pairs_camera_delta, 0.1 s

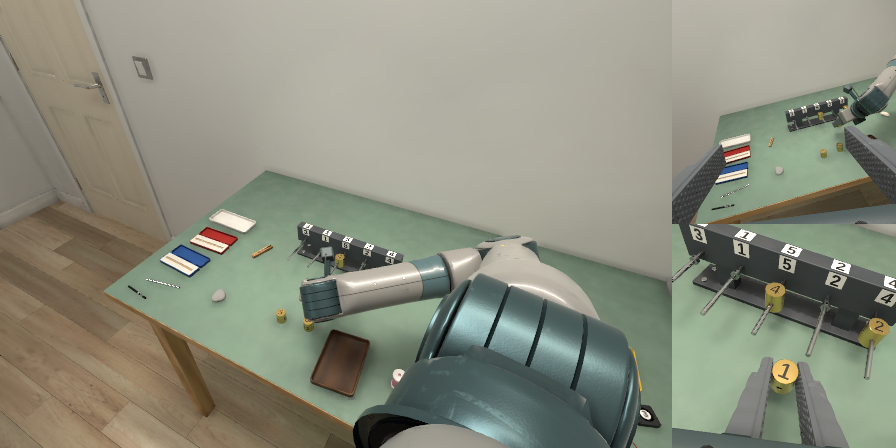R 12 167 887, 15 12 98, 98 13 -16, 25. L -480 88 386, 54 -25 80, 82 39 -43, 128. Camera 745, 0 -79 -62

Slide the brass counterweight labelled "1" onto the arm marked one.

R: position x=-52 y=-15 z=+20 rotation rx=+0.0 ry=+0.0 rz=+0.0 grip=-12 | L: position x=+0 y=+0 z=+1 rotation rx=+0.0 ry=+0.1 rz=+0.0
